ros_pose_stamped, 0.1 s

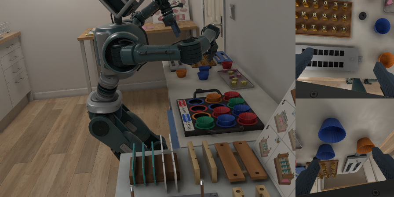R 417 16 966, -18 60 -78, -96 -29 0, 95. L 336 299 1068, 37 -6 -93, -16 -99 0, 110. Base. Camera 174 -1610 1403, -3 94 -35, 100 -1 -10
right_pose: {position: {x: 0.4166, y: 0.0157, z: 0.9663}, orientation: {x: -0.757, y: 0.562, z: 0.268, w: 0.200}}
right_gripper: {position: 0.0949}
left_pose: {position: {x: 0.3358, y: 0.2992, z: 1.0678}, orientation: {x: 0.978, y: -0.078, z: 0.191, w: 0.018}}
left_gripper: {position: 0.1100}
base: {forward: 0.0000, left: 0.0000, turn_left: 0.000}

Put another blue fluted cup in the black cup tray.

right_pose: {position: {x: 0.4157, y: 0.0212, z: 0.9632}, orientation: {x: -0.797, y: 0.537, z: 0.229, w: 0.152}}
left_pose: {position: {x: 0.3360, y: 0.2993, z: 1.0685}, orientation: {x: 0.978, y: -0.077, z: 0.191, w: 0.018}}
base: {forward: 0.0000, left: 0.0001, turn_left: 0.000}
